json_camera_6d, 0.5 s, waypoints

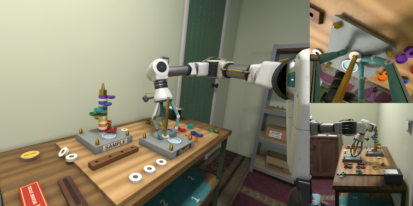R 60 136 685, 15 99 -3, 70 -9 71, 35, tips 0 -51 200, 6 4 199, -11 6 200. Base. Camera 310, 7 -98 -18
{"arm": {"position": [0.060, 0.136, 0.685], "rotation": [-0.696, 0.130, 0.707, 0.702, -0.087, 0.707], "gripper": 0.035, "thumb": [0.000, -0.051, 0.200], "index": [0.006, 0.004, 0.199], "middle": [-0.011, 0.006, 0.200]}, "base": [0.000, 0.000, 0.000]}

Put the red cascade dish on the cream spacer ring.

{"arm": {"position": [0.061, 0.123, 0.683], "rotation": [-0.691, 0.129, 0.711, 0.707, -0.083, 0.702], "gripper": 0.035, "thumb": [0.000, -0.052, 0.200], "index": [0.011, 0.008, 0.200], "middle": [-0.008, 0.004, 0.200]}, "base": [0.000, 0.000, 0.000]}
